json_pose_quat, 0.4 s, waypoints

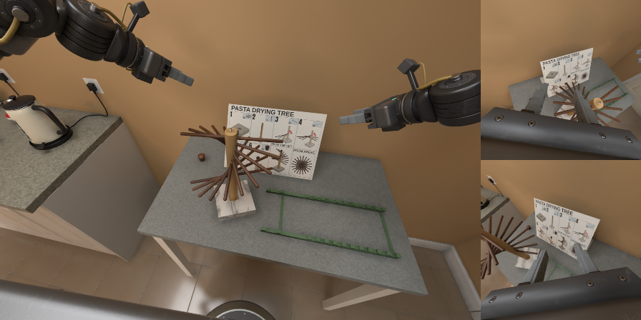R 614 -227 426, 59 49 -65, 64 -77 0, 51. L 615 237 505, 59 -49 -64, -63 -77 0, 49. Base. Head 8 48. Camera 133 15 745, 66 9 -75, 14 -99 0
{"right": {"position": [0.614, -0.227, 0.426], "rotation": [0.143, -0.854, -0.309, -0.395], "gripper": 0.051}, "left": {"position": [0.615, 0.237, 0.505], "rotation": [0.143, 0.854, -0.304, 0.397], "gripper": 0.049}, "base": [0.000, 0.000, 0.000], "head": [0.138, 0.840]}

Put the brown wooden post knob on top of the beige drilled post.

{"right": {"position": [0.610, -0.232, 0.427], "rotation": [0.144, -0.853, -0.308, -0.397]}, "left": {"position": [0.611, 0.231, 0.508], "rotation": [0.141, 0.854, -0.304, 0.398]}, "base": [0.037, -0.001, -0.047]}
